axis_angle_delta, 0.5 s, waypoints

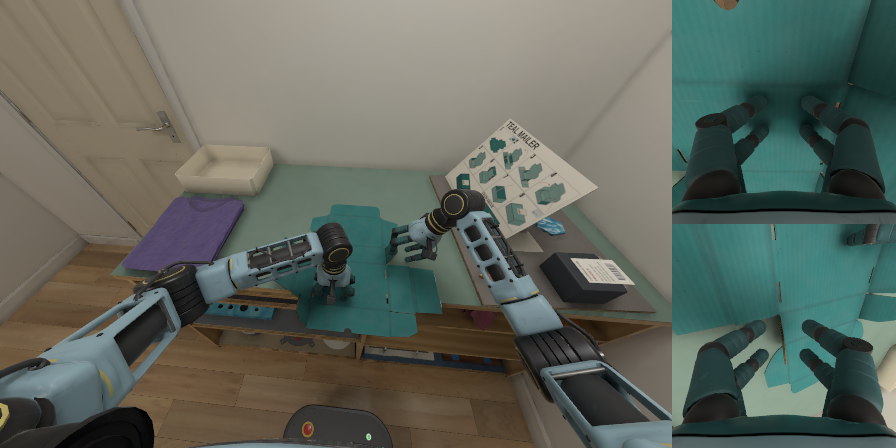R 540 -145 86, 7 41 -91, 7 91 41, 36, tips 19 -26 131, 19 26 131, -19 26 131, -19 -26 131. L 430 40 17, 1 0 -100, 0 100 0, 35, tips 19 26 131, 19 -26 131, -19 -26 131, -19 26 131. Base. Camera 131 7 615, 68 6 -73, 9 -100 0

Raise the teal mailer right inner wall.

right position: -12.3 -4.6 -2.8; rotation: 0.79 -0.17 -0.59 25.1; gripper: 3.6; thumb: 0.0 0.0 0.0; index: 0.0 0.0 0.0; middle: 0.0 0.0 0.0; ring: 0.0 0.0 0.0
left position: 0.0 0.0 -0.9; rotation: -0.71 0.29 -0.65 0.3; gripper: 3.7; thumb: -0.1 0.0 0.1; index: 0.0 -0.1 0.1; middle: 0.0 -0.2 0.1; ring: 0.0 0.0 0.1
base: 0.0 0.0 0.0
